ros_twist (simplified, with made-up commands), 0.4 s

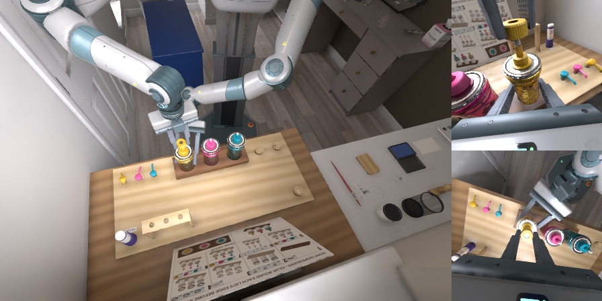R 584 -227 1046, -1 0 -100, -42 91 1, 33. L 584 -226 906, 84 -9 -53, -11 -99 0, 64. Base. Camera 961 -114 1656, -49 6 -87, 2 100 5

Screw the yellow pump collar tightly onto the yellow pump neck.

right_twist: {linear: {x: 0.001, y: 0.000, z: -0.039}, angular: {x: 0.00, y: 0.00, z: 0.00}}
right_gripper: {position: 0.000}
left_twist: {linear: {x: 0.000, y: 0.000, z: 0.000}, angular: {x: 0.00, y: 0.00, z: 0.00}}
left_gripper: {position: 0.054}
cmd_vel: {linear: {x: 0.000, y: 0.000}, angular: {z: 0.000}}
